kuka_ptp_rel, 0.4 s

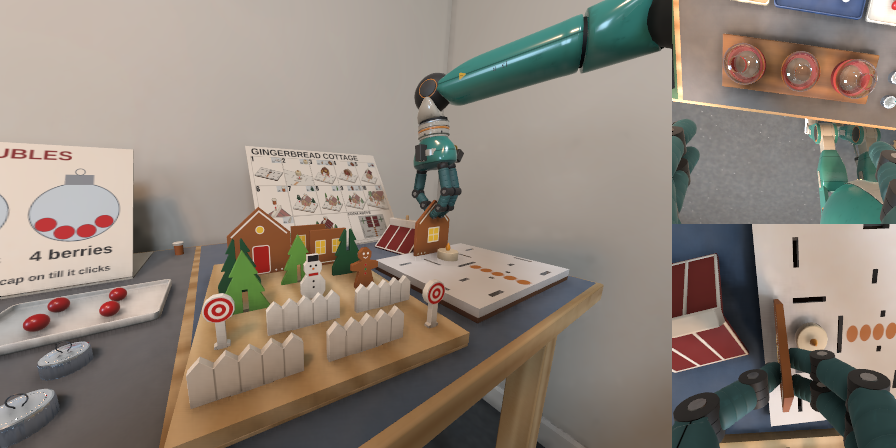R joints 97 108 -70 98 -74 89 22, 440 -488 112, -9 1 -100, -99 11 9, 0, tips 0 -8 145, 12 9 146, -12 9 146. L joints 127 104 -57 120 -55 113 -35, 355 323 296, 0 0 -100, 0 -100 0, 126, tips 0 75 145, 12 -74 147, -12 -74 147. Torso joints 350. Base. Head -34 10. Camera 168 -52 167, 81 -55 -18, -56 -83 0

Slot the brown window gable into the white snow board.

R: PTP_REL {A1 -0.03, A2 -0.02, A3 -0.02, A4 0.01, A5 -0.02, A6 -0.06, A7 0.02}
R: GRIP(7.8)
R: SET_thumb({thumb_x 0.0, thumb_y -29.8, thumb_z 14.8})
R: SET_index({index_x 0.0, index_y 26.4, index_z 11.5})
R: SET_middle({middle_x 0.0, middle_y 25.7, middle_z 10.0})
